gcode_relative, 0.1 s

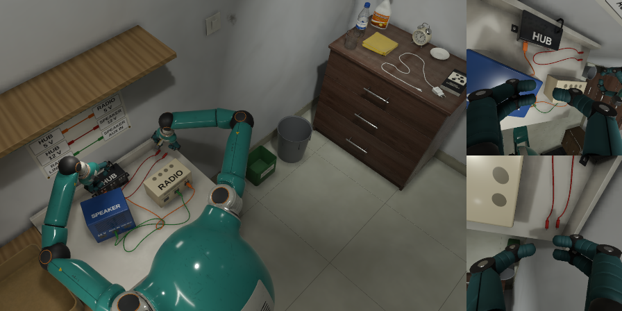R 540 -406 154, 29 -10 -95, 94 21 27, 23, tips 0 -21 129, 12 20 131, -12 20 131. L 568 -84 246, 8 -42 -90, 0 -91 42, 23, tips 0 20 129, 12 -19 131, -12 -19 130. Base. Camera -362 333 1553, 35 -49 -80, -81 -58 0

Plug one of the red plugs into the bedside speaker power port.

T1 G91 G1 X3.1 Y-0.8 Z-7.1 A0.2 B1.0 C-0.5 S23.6
T2 G91 G1 X0.0 Y0.0 Z0.0 A0.0 B0.0 C0.0 S22.4
M100 (base) 0.3 -0.1 0.0
